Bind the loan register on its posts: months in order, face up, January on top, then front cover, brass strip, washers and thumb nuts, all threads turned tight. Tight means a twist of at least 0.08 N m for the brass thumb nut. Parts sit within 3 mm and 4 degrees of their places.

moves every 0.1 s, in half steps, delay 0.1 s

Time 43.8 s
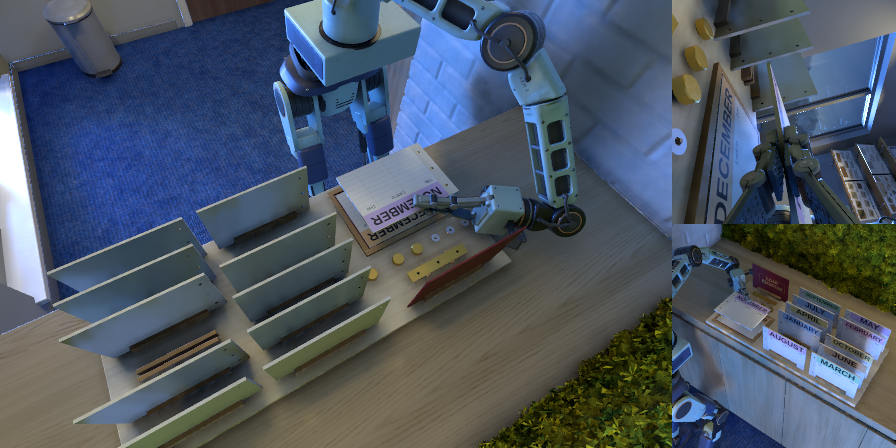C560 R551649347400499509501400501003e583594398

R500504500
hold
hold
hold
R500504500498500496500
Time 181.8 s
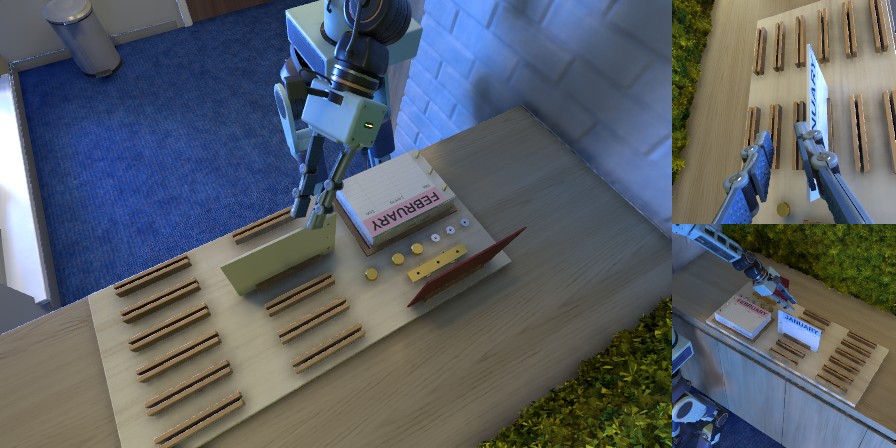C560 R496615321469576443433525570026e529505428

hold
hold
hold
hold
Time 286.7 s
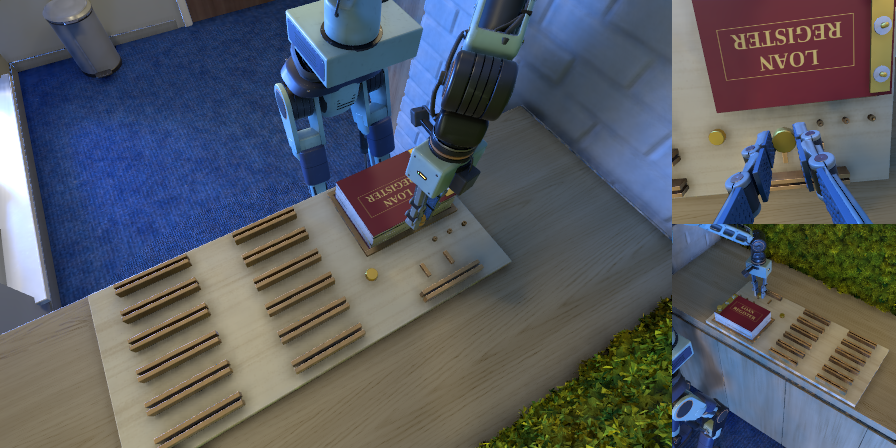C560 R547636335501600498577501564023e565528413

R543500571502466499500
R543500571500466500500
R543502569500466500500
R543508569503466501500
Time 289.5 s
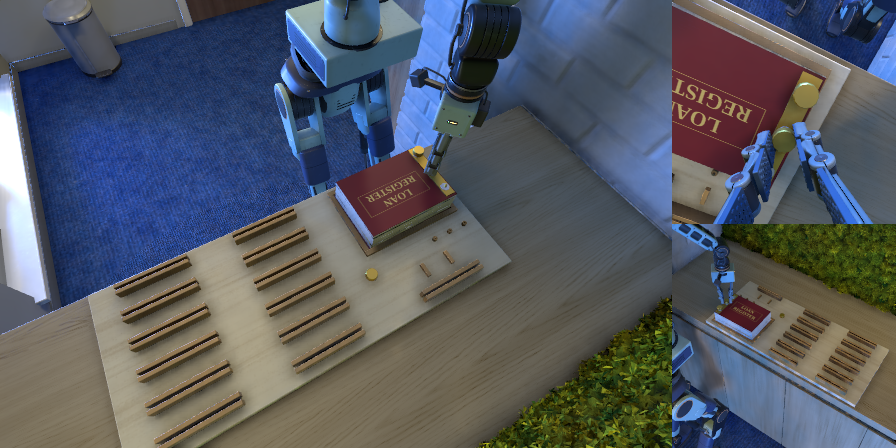C560 R559643369501600499539501592023e559514435

R500502500500578500500
R500502500500582500500
R500502500500582500500
R500502500500578500500
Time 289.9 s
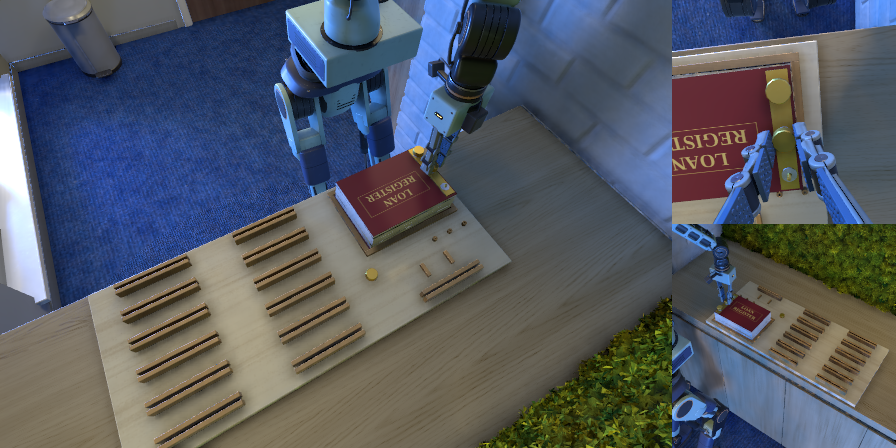C560 R559643370501600499583500555023e566517437

R500502500500564500500
R499502498500546500510
R497502499500522500500
R498502501500506500500
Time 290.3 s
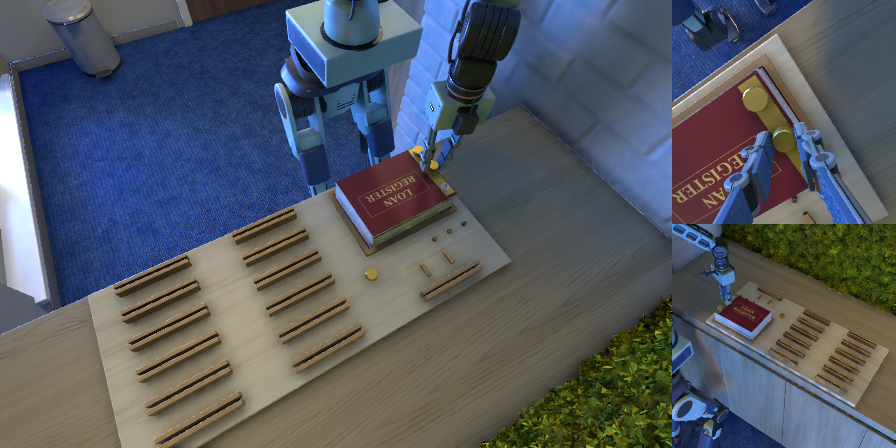C560 R559643370501600499598499519025e571521439

R500500500
R502498499500494500500
R500500500500456500500
R500500500500416500500
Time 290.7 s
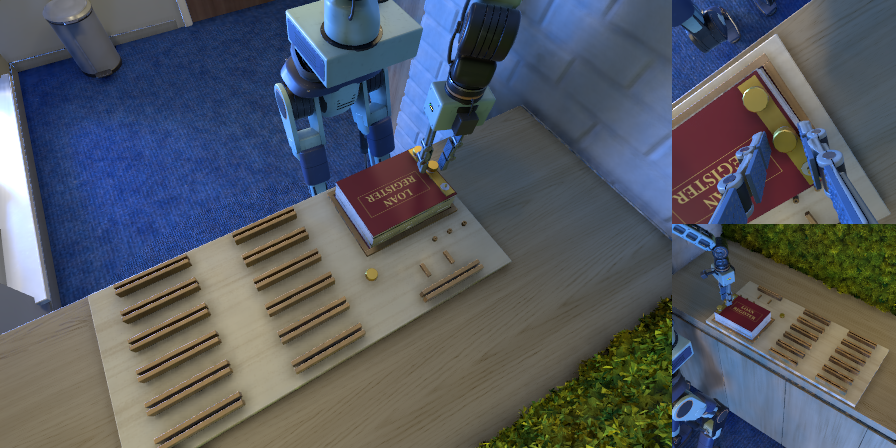C560 R559643370501600499598500522033e572521439

R500500500500398500500
R500498500500392500500
R500498500500394500500
R500500500500394500500
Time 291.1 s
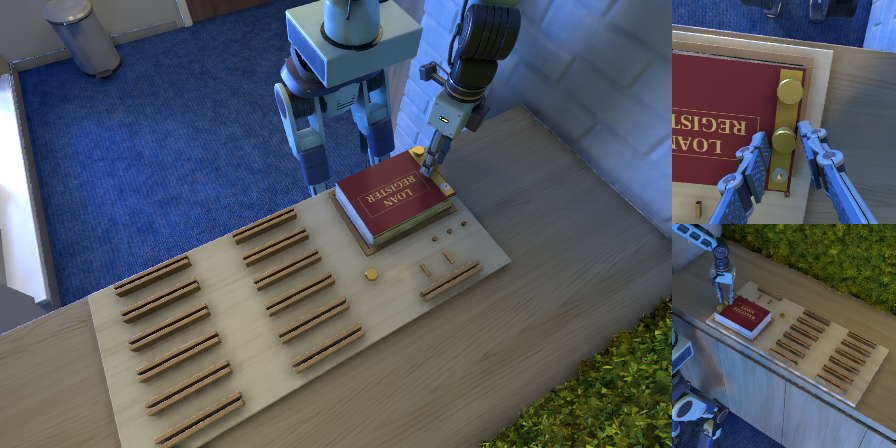C560 R559643370501600499563500577033e563516436

R500500500500394500500e468486486
R500500500500394500500
R502500499499394498500
R500500500500394500500
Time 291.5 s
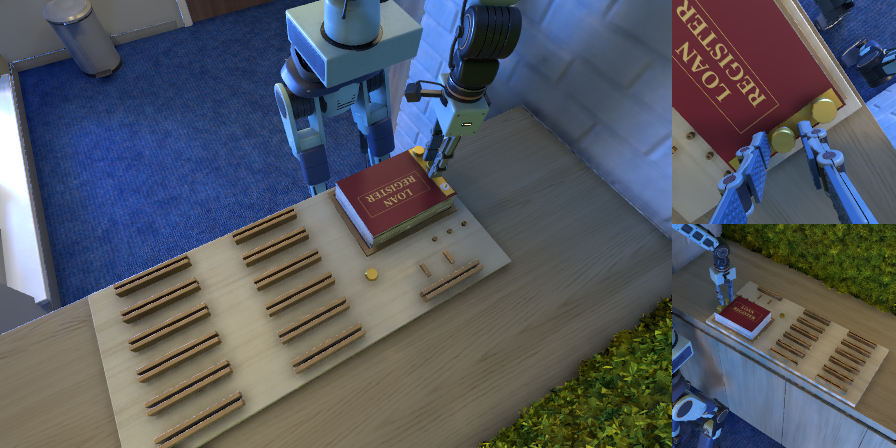C560 R559643370500600499488501599033e555512433

R500498500500394500500
R500500500500396500500
R500500500500396500500
R500500500500394500500
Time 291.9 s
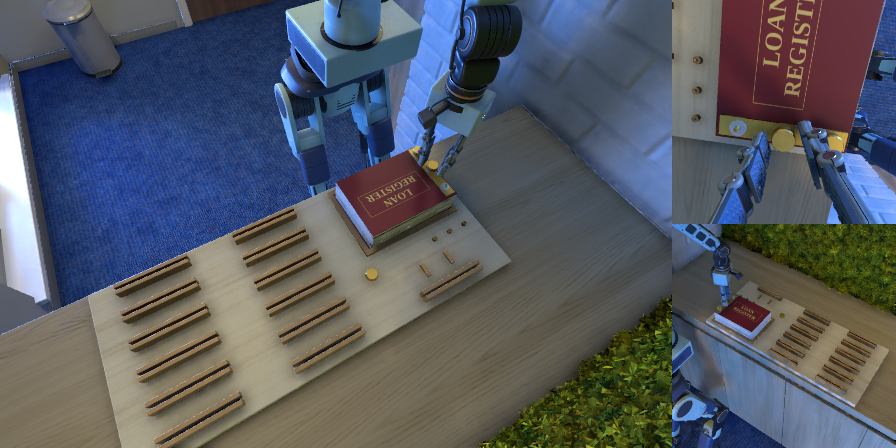C560 R559643370501600499421501561033e548510430

R500500500500394500500
R500500500500394500500
R500500500500394500500
R500500500500394500500e484498494
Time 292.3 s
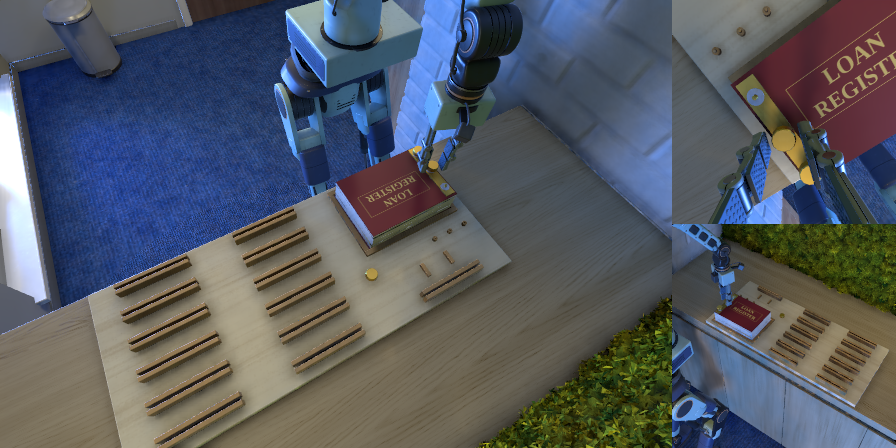C560 R559643370501600499403500475033e542509427

R500500500500392500500
R502500499500394500500
R500498500499396498500
R500500500500394500500
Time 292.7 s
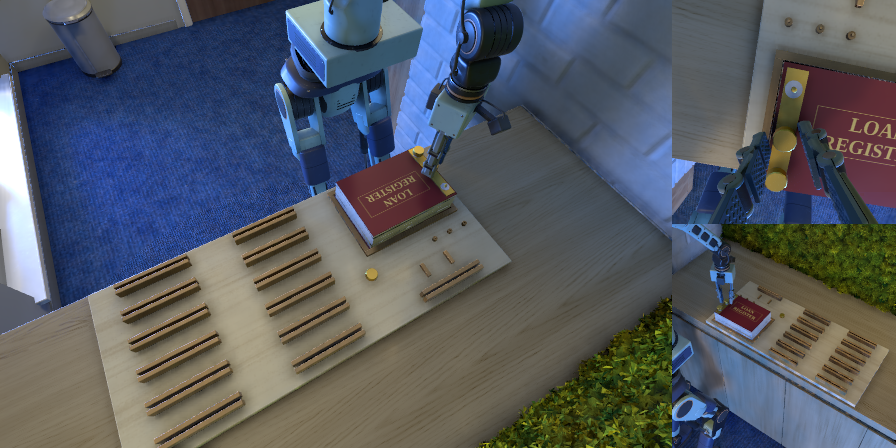C560 R559643369501600499451500413033e539508426

R500500500498396501500
R500500500500394500500
R498500501500394500500
R500500500500394500500
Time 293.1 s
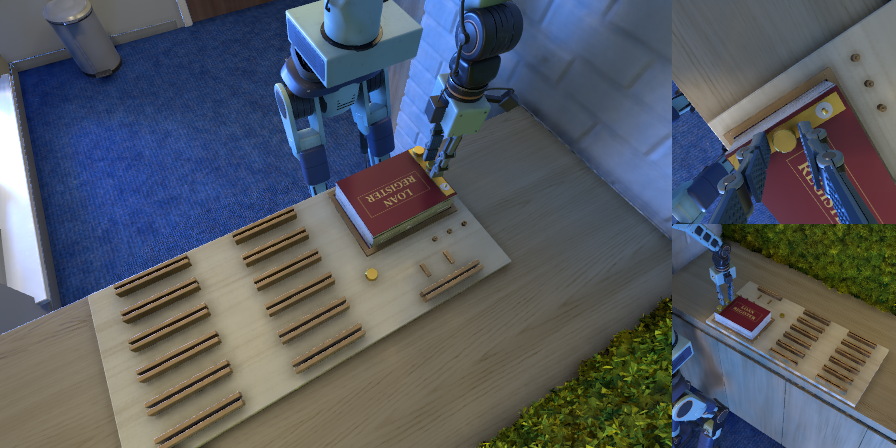C560 R559643370501600499519499402033e534508424

R502500499500396500500
R500500500500394500500
R500500500497394499500e489498496
R500500500497398499500
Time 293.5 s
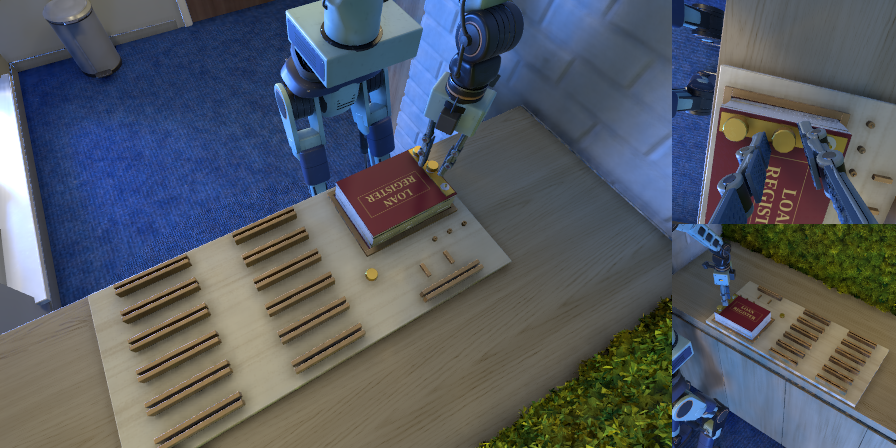C560 R559643369501600499589499454033e530508422

R500500500500422500500
R500500500500454500500
R500500500500478500500
hold
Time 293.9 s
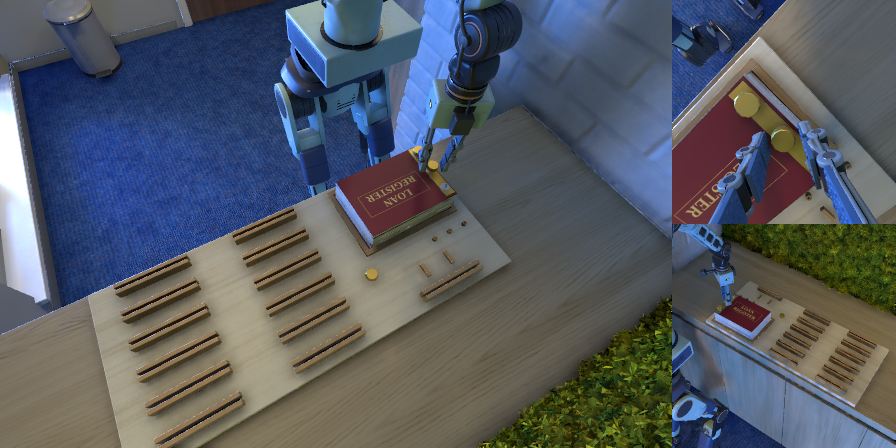C560 R559643369501600499600499502033e528508421

hold
R500500500500500500467
hold
hold
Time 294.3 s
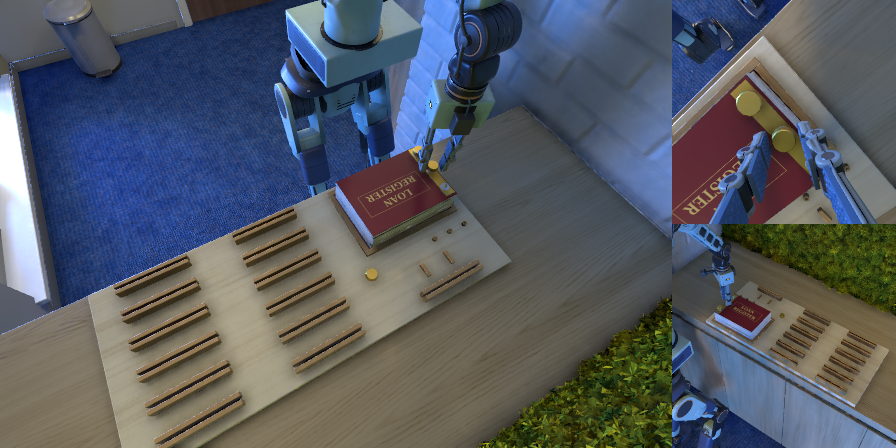C560 R559643369501600499600499504028e528508421

hold
hold
hold
hold
